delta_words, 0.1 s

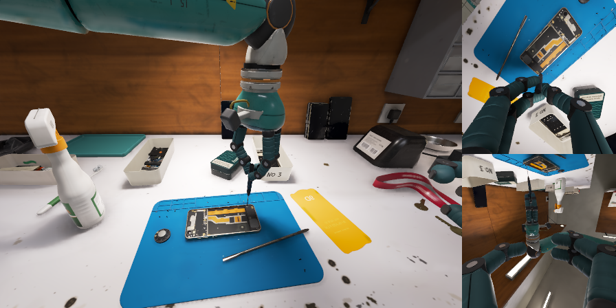R 220 115 142, -87 0 49, -49 1 -87, 33, tips 0 -26 130, 12 25 131, -12 24 131. L 42 185 278, -1 100 0, -75 -1 66, 0, tips 0 9 145, 12 -7 147, -12 3 143. Base. Head -1 29. Camera 1047, 0 48 88, 100 0 0

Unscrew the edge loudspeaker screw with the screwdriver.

R right 0 open 1t500500500i500500500m500500500 L down 1 away 1 ccw 9t500488494i500517492m500502499 B500500500 E500499
